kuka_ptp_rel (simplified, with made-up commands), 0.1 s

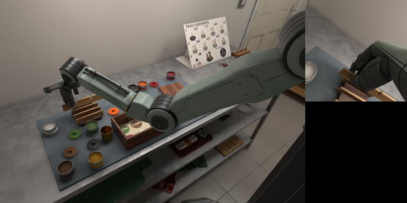R joints 0 39 70 -21 -78 34, 814 -55 111, 1 0 -100, 81 -58 1, 0, tips 19 46 148, 31 65 150, 7 66 150, -14 50 70. Torso joints 701. Base. Camera 255 468 704, 24 -73 -64, -93 -35 5

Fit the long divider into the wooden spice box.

PTP_REL {A1 -0.02, A2 -2.54, A3 5.34, A4 -0.05, A5 -2.71, A6 -1.16}
